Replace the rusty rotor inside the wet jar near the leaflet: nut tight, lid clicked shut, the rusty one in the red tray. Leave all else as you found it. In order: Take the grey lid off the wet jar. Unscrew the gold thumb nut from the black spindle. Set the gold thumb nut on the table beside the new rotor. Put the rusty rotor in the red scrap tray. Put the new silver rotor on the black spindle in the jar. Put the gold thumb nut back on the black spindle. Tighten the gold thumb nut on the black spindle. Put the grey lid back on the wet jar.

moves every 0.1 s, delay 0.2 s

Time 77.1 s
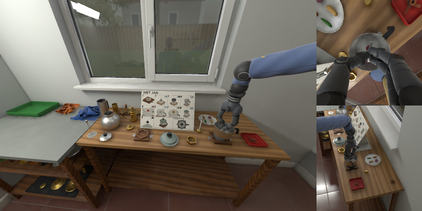C529 R610614386501600500557500418000t500492675i515507676m485511678e661483299

R499500499
hold
hold
hold
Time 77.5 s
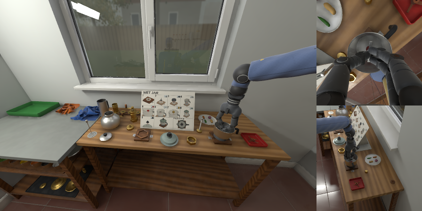C529 R610616386500600500557500418000t500492675i515507676m485511678e661484300

R500499499
R500501499
R500502499
R499503499
R499503499
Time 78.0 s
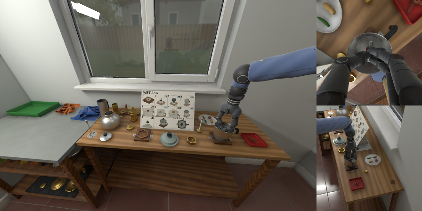C529 R610617386500600500557500418000t500492675i515507676m485511678e662485300

R499503499
R499503499
R499503499
R499503499
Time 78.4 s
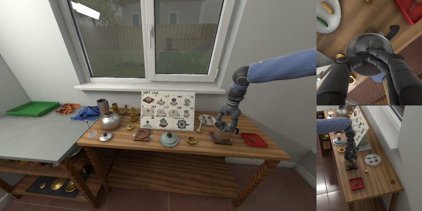C529 R610619386500600500557500418000t500492675i515507676m485511678e662486301

R499503499
hold
hold
hold
